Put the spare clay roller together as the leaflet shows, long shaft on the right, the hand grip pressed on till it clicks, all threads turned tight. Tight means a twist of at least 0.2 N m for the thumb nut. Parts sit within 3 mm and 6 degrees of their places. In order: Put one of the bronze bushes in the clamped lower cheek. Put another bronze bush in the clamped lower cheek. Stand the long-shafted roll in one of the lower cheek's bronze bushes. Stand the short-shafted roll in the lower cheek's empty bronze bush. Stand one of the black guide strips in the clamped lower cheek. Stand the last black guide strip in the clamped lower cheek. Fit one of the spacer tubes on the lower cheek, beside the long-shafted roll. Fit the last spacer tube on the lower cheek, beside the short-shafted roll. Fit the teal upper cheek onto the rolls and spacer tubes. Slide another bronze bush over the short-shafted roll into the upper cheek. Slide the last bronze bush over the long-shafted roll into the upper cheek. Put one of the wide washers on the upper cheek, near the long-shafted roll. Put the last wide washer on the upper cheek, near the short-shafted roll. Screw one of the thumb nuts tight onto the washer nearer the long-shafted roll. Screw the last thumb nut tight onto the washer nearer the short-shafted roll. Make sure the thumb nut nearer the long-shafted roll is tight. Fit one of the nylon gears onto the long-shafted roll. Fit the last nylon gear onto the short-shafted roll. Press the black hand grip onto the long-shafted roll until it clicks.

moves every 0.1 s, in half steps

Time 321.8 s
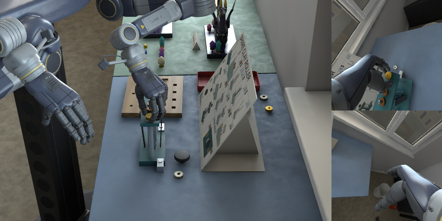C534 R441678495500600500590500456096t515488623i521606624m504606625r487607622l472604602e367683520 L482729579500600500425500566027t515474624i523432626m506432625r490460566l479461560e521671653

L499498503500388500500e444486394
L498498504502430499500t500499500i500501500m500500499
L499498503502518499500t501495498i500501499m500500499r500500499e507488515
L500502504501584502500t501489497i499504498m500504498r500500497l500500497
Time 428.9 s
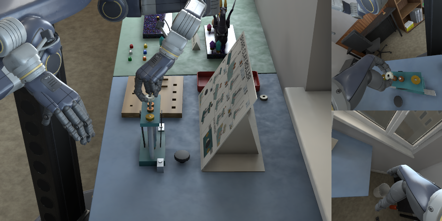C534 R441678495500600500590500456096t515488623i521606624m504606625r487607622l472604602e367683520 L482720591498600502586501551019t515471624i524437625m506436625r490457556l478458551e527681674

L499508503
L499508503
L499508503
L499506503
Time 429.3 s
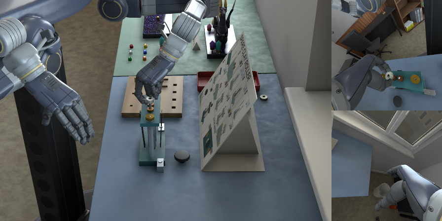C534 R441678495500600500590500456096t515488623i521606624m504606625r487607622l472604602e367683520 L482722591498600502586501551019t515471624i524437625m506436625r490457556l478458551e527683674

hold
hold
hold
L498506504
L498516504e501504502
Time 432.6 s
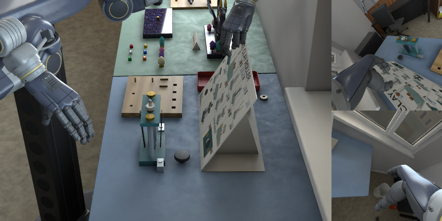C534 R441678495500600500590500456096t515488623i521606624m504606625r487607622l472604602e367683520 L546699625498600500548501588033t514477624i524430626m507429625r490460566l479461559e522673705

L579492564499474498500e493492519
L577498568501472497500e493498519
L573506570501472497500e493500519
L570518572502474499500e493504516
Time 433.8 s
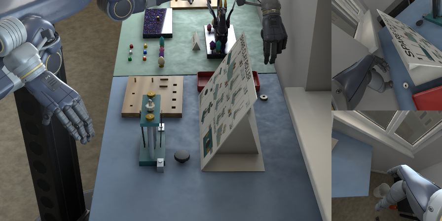C534 R441678495500600500590500456096t515488623i521606624m504606625r487607622l472604602e367683520 L580732663499600500491500600033t514477624i524430626m507429625r490460566l479461559e513687722

L505598520499480498500e483548518
L503600517501482497500
L500598512499484498500
L499590506500486500500
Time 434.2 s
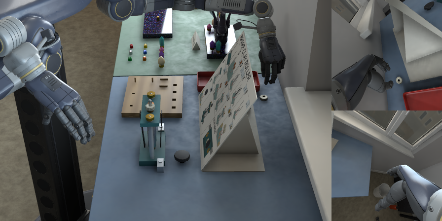C534 R441678495500600500590500456096t515488623i521606624m504606625r487607622l472604602e367683520 L581754666500600499478501598033t514477624i524430626m507429625r490460566l479461559e509699725

L500576504500490500500e492534495
L499554503
L498534501502498499500
L498516501
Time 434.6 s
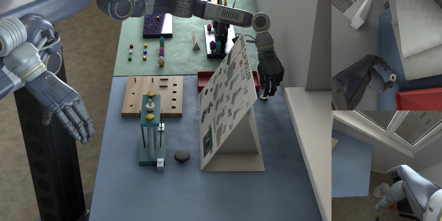C534 R441678495500600500590500456096t515488623i521606624m504606625r487607622l472604602e367683520 L581765666500600500474500597033t514477624i524430626m507429625r490460566l479461559e508705724

hold
hold
L498498501
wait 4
L497498499
hold
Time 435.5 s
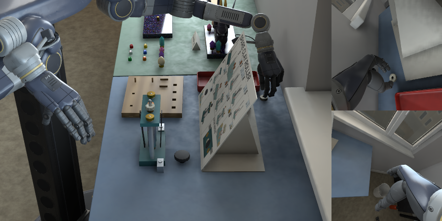C534 R441678495500600500590500456096t515488623i521606624m504606625r487607622l472604602e367683520 L581765666500600500474500597033t514477624i524430626m507429625r490460566l479461559e508705724

hold
hold
L497508502
L496516505
L496520505
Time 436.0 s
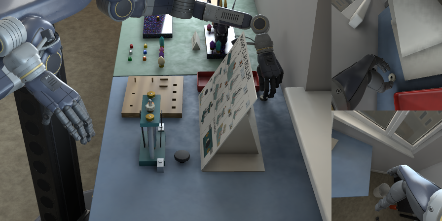C534 R441678495500600500590500456096t515488623i521606624m504606625r487607622l472604602e367683520 L580767666500600500474500597033t514477624i524430626m507429625r490460566l479461559e508707724

L498522504t501496500i500505500m500504500
L497520502t501495500i500506500m500505500
L498512501t500495500i500506500m500505500
L498506501t500496500i500506500m500505500
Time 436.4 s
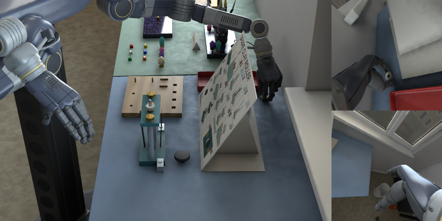C534 R441678495500600500590500456096t515488623i521606624m504606625r487607622l472604602e367683520 L580771667500600500474500597024t515473624i524435626m506434625r490460566l479461559e507709723

Lt500496500i500506500m500505500
Lt500501500i499501499m500505500
Lt500496499i499503499m500501499
Lt501491498i499504499m500501499r500500498l500500499
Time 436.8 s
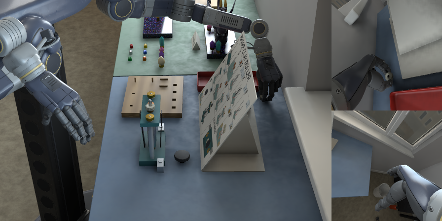C534 R441678495500600500590500456096t515488623i521606624m504606625r487607622l472604602e367683520 L580771667500600500474500597021t515473625i524437626m507437626r490460566l479461559e507709723

L498502501t501486496i499507498m500503498r500500497l501500497
L498500501t501487497m499504498r500500497
L498492501i499508498m499506498r500500497l501499497
L498480501r500500497
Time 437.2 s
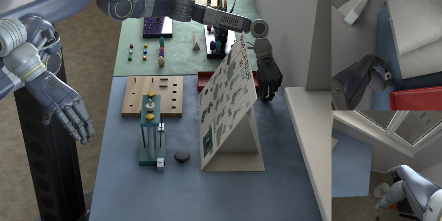C534 R441678495500600500590500456096t515488623i521606624m504606625r487607622l472604602e367683520 L580770667500600500474500597019t514471624i524438626m506436625r490460563l479461556e507709723

L498460501r500500497l500500498e501478509
L497440499499498498500t502490497i499506498m500504498r500500497l500500498e501470513
L496418498500494500500t501491498i499505499m500503499l500500498e502456518
L495402496500492500500r500499497l500499498e502450518
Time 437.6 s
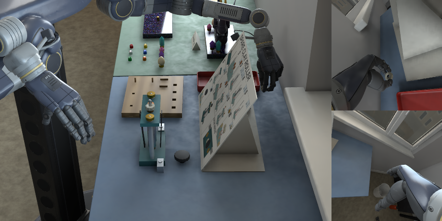C534 R441678495500600500590500456096t515488623i521606624m504606625r487607622l472604602e367683520 L580758666500600500472500596019t515472624i524438626m506437625r490460559l479460554e507702726

L491394494500488500500l500499498e500444519
L489394490500486500500e501444513
L487394487501486502500i499506498r499499499l500499499e501442509
L485394483501486502500e498436508
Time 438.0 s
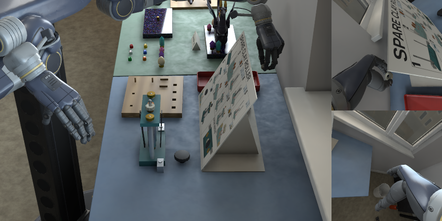C534 R441678495500600500590500456096t515488623i521606624m504606625r487607622l472604602e367683520 L578735664500600501463499593019t515472624i524438626m506437625r490459557l478459552e506689730

L479398478500484500500e497438507
L476398472502484499500e495438503
L468402468502482499500r500499499e494432499
L460410461501482502500
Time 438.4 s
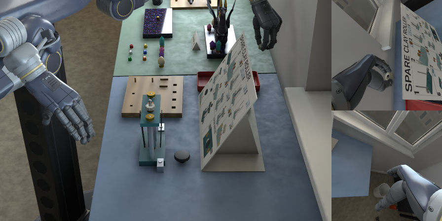C534 R441678495500600500590500456096t515488623i521606624m504606625r487607622l472604602e367683520 L573713658501600502451498587019t514472624i525438626m506437625r490458557l478458551e505675731

L450420453501480502500e499464494
L438438444500480500500t502489497i498506498m500504498r500499500e508494490
L427466439500478500500t502488497m500505498e513510490
L419492437500478500500i498507498e517514485
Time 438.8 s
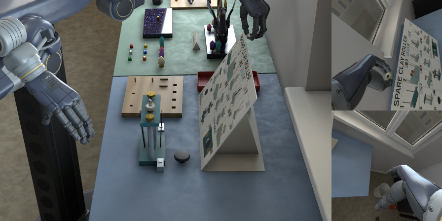C534 R441678495500600500590500456096t515488623i521606624m504606625r487607622l472604602e367683520 L560699646500600503438498579019t515472624i524438626m506437625r490457556l478458551e506671729

L416514439500476500500e517512485
L414530445498476501500t501488497e519514481
L415540449498476501500e524514474
L417546452500474500500e527500467
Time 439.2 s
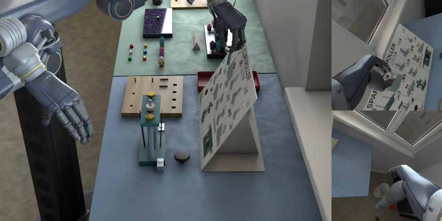C534 R441678495500600500590500456096t515488623i521606624m504606625r487607622l472604602e367683520 L541705633500600503425498567019t515471624i524438626m506437625r490457556l478458551e510674725

L417548452498474501500e530492458
L415548454497474499500e538496444
L413546455497476499500
L413540455498476501500
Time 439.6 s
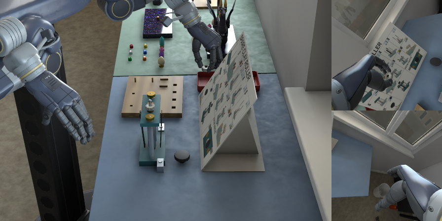C534 R441678495500600500590500456096t515488623i521606624m504606625r487607622l472604602e367683520 L523716623501600501414500551019t515471624i524438626m506437625r490457556l478458551e518672713

L412534453498476501500
L409528450498478501500e532476365
L408518449498478501500
L407510447500480500500e501464345
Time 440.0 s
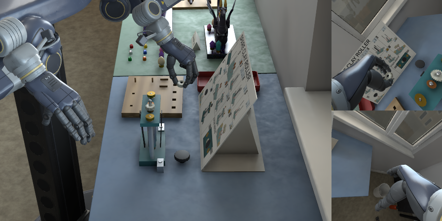C534 R441678495500600500590500456096t515488623i521606624m504606625r487607622l472604602e367683520 L503722612500600500407500536019t515471624i524438626m506437625r490457556l478458551e525668684

L408500446500484500500e479454351
L414492447498486501500e468468367
L432492457498490501500e471488398
L454496472
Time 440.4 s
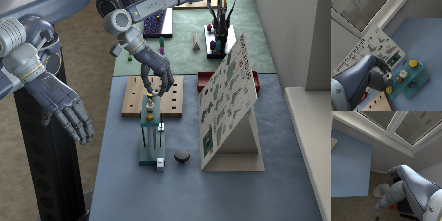C534 R441678495500600500590500456096t515488623i521606624m504606625r487607622l472604602e367683520 L485721600501600500403501526019t515471624i524438626m506437625r490457556l478458551e519661655

L476506487
L492514498t500492498i499506498m501503499
L499510503
hold
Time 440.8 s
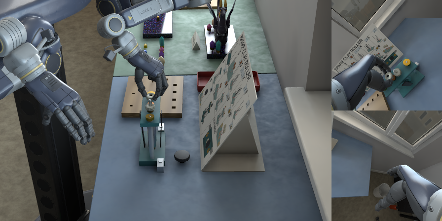C534 R441678495500600500590500456096t515488623i521606624m504606625r487607622l472604602e367683520 L482723598500600500403500526020t514472624i524438626m507437625r490457556l478458551e518662650

hold
hold
hold
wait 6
L499502503498500501500
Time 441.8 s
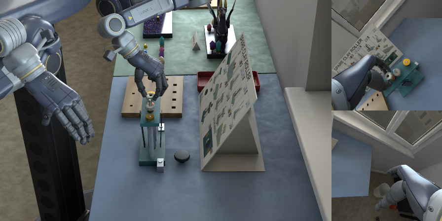C534 R441678495500600500590500456096t515488623i521606624m504606625r487607622l472604602e367683520 L482723598500600500403500526020t514472624i524438626m507437625r490457556l478458551e518662650

L499504503497500502500t502491498i500505499m499503499
L497506502496498500500
L498506501496498500500
L499506503
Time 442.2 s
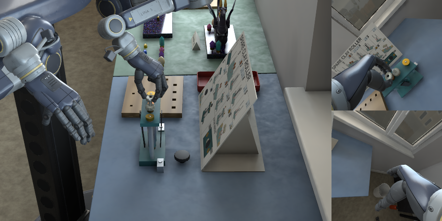C534 R441678495500600500590500456096t515488623i521606624m504606625r487607622l472604602e367683520 L482725598499600497403500525020t514472624i525438626m506437625r490457556l478458551e518663651

L499506503
L499508503
L499508503
L498508504
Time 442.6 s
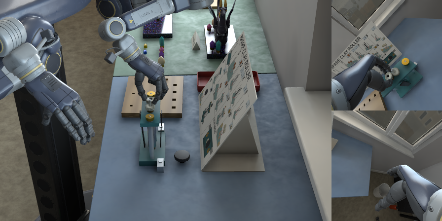C534 R441678495500600500590500456096t515488623i521606624m504606625r487607622l472604602e367683520 L482726598499600497403500525020t514472624i525438626m506437625r490457556l478458551e519664651

L498508504
L499506503
hold
hold
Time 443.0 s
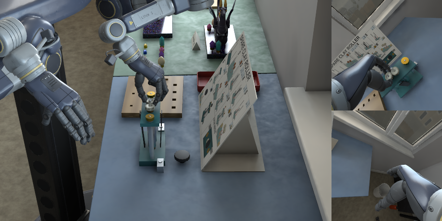C534 R441678495500600500590500456096t515488623i521606624m504606625r487607622l472604602e367683520 L482728598499600497403500525020t514472624i525438626m506437625r490457556l478458551e519665650

hold
Lt501495499i499503499m500501499e496486500
L499502503t500501500i500501500m500501500
Lt500502500i500498500m500499500e496488500
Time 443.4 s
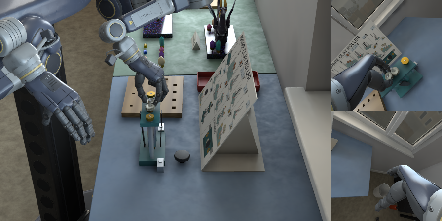C534 R441678495500600500590500456096t515488623i521606624m504606625r487607622l472604602e367683520 L482728598499600497403500525021t514473624i525438626m506436625r490457556l478458551e518663650

Lt500503500i500497500m500497500
Lt500503500i500496500m500495500
Lt500503500i500493500r500501502l500501501
Lt501501500r500502504l500502504
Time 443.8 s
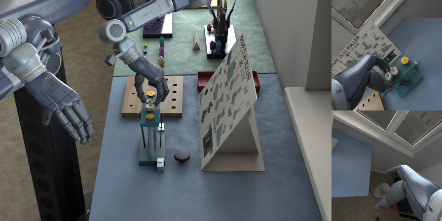C534 R441678495500600500590500456096t515488623i521606624m504606625r487607622l472604602e367683520 L482728598499600497403500525029t514476624i525433626m506432625r490457557l478459551e518662650

L499498503i499497499m500499500r500501503l500501503
L499486503r500501506l501501505
L498472501500502500500t500499500r500501505
L503458498500510500500r500501505l501501504
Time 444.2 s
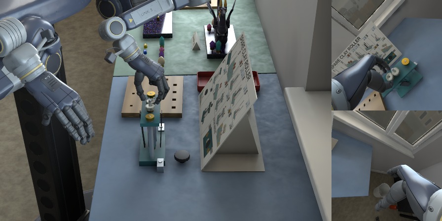C534 R441678495500600500590500456096t515488623i521606624m504606625r487607622l472604602e367683520 L482725598499600497403500526031t515476624i524430625m506431625r490459563l479461557e518661651

L514450492498520501500t500504500i500496500m500495500r500500502l500500502
L531458481498528504500t500513500i500487500m500487500r500500501
L543472471498532504500t500514500i500486500m500486500l500500501e519502561
L550488467497534502500e519514558
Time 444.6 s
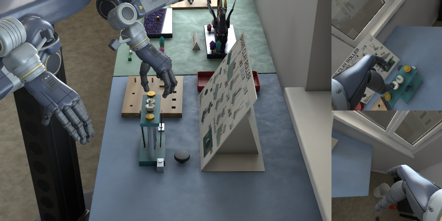C534 R441678495500600500590500456096t515488623i521606624m504606625r487607622l472604602e367683520 L488717593496600497410498544052t515486625i524419625m506420625r490460566l478461559e521659662

L552498466495536503500e517524555
L547510469496536505500
L543522474497536502500
L536534478497538502500
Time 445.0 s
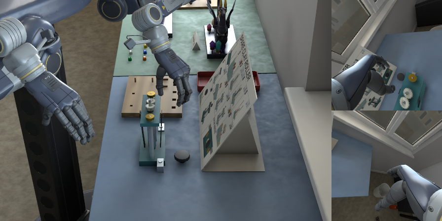C534 R441678495500600500590500456096t515488623i521606624m504606625r487607622l472604602e367683520 L499719586493600496425497567060t515491624i524415625m506416625r490460566l478461560e525666673

L527542483495538503500
L520548487495536503500
L515550491495536503500e504544526
L511552495498536504500
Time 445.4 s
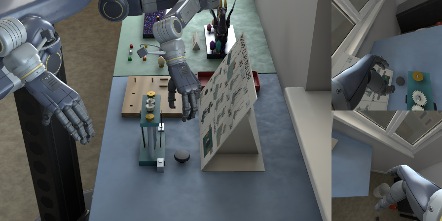C534 R441678495500600500590500456096t515488623i521606624m504606625r487607622l472604602e367683520 L504729582489599496447498585060t515491624i524415625m506416625r490460566l478461560e527677680

L508554498498536504500
L506558499495536503500
L504560500495536503500
L504564500497536502500e496546509
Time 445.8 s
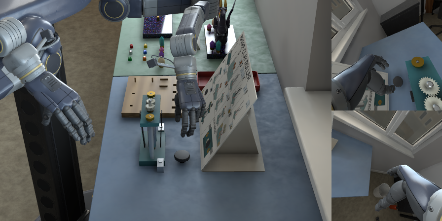C534 R441678495500600500590500456096t515488623i521606624m504606625r487607622l472604602e367683520 L505742581485599497473498596060t515491624i524415625m506416625r490460566l478461560e527689684

L503568501497536502500e495546503
L501568502497532502500e493550500
L501566502497528502500e491550496
L500550500498518501500
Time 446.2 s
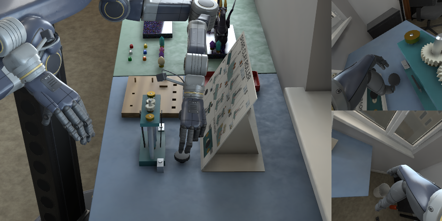C534 R441678495500600500590500456096t515488623i521606624m504606625r487607622l472604602e367683520 L506757580483599499497500600060t515491624i524415625m506416625r490460566l478461560e525699684

L499534503
L498516504
hold
hold
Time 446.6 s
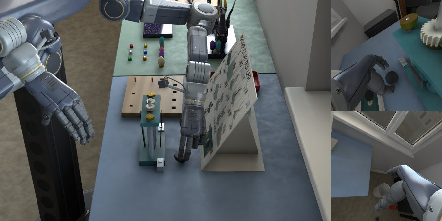C534 R441678495500600500590500456096t515488623i521606624m504606625r487607622l472604602e367683520 L506762581483598500500500600060t515491624i524415625m506416625r490460566l478461560e524702684

hold
hold
L499506503
L499514506
L497518507
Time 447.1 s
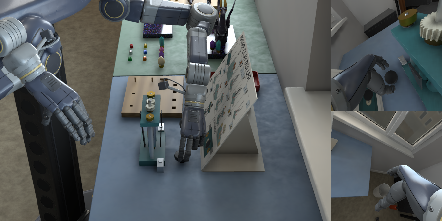C534 R441678495500600500590500456096t515488623i521606624m504606625r487607622l472604602e367683520 L506764581483599500500500600060t515491624i524415625m506416625r490460566l478461560e524703684

L497520507t500495500i500505500m500504500
L498518504t500494500m500505500
L499512503i500505500m500505500
L499506503t500496500i500505500m500505500
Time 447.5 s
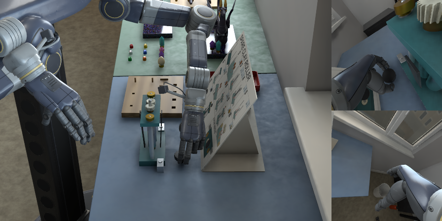C534 R441678495500600500590500456096t515488623i521606624m504606625r487607622l472604602e367683520 L506768581483599500500500600049t515485624i524421625m506421625r490460566l478461560e523705684

Lt500496500i500505500m500505500
Lt500496500i500505500m500505500
Lt500496500i500505500m500505500
Lt500499500i500499500m501500500
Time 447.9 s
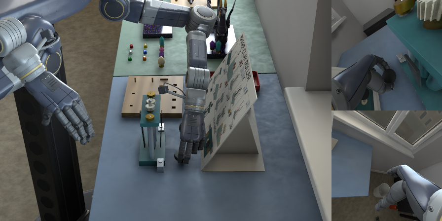C534 R441678495500600500590500456096t515488623i521606624m504606625r487607622l472604602e367683520 L506768581483599500500500600042t515483625i524426625m506426625r490460566l478461560e523706684

Lt501484497i499506499m500506498r500500499l501500499
Lt503468491i498514497m500514495r500500497l501500497
L498490501t504459485i498521495m499520493
L498480501m499520493r500500497l501500497
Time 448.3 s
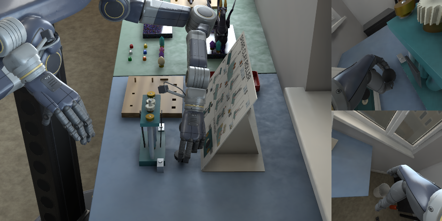C534 R441678495500600500590500456096t515488623i521606624m504606625r487607622l472604602e367683520 L506766581483599500500500600038t515479624i524426625m506426625r490460563l479461557e523705684

L499466503t504460485i498523494m499522492r500500497l501500497
L499452503e508472502
L498430504r500500497l500500498e511458498
L493410504500502500500e510452505
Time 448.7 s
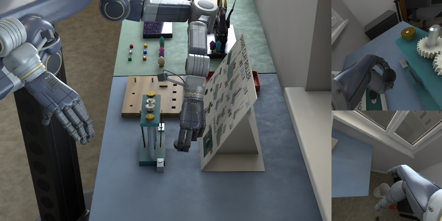C534 R441678495500600500590500456096t515488623i521606624m504606625r487607622l472604602e367683520 L505754581483599500500500600038t515480624i524427625m505427625r490460560l479461554e525699685

L491402508500504500500t504459484r500499497l500499498e508454505
L486402511500510500500e506456501
L480402513500518500500e504460500
L473404514500526500500r499499499l500499499e504460495
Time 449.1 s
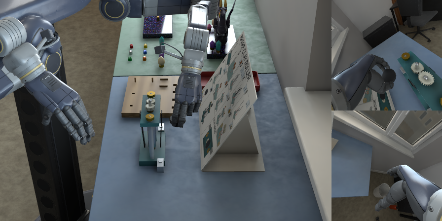C534 R441678495500600500590500456096t515488623i521606624m504606625r487607622l472604602e367683520 L502732584483599501510500600038t515480624i524427625m505427625r490459557l479460552e526689686

L464410518500528500500e503464493
L453416522500524500500e503468493
L439430526500516500500t505459484r500499499l500499499e500470496
L430448527501508502500e499468498
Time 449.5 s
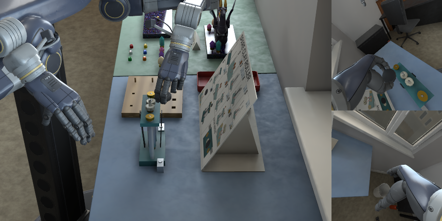C534 R441678495500600500590500456096t515488623i521606624m504606625r487607622l472604602e367683520 L490716588484599504525500597038t515480624i524427625m505427625r490458556l478458551e527681685

L437472524e498476501
L454492521e499486506
L476508515
L493514507
